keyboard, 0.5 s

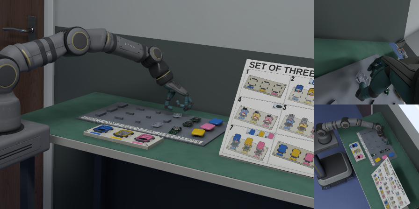R 102 483 1782, 0 100 0, 99 0 -12, 23, tips 14 15 91, 13 64 91, 5 36 63. Base. Camera 503, 1 25 97, 100 -6 0

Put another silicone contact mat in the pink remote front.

> a1 f13 s3 i1 q1
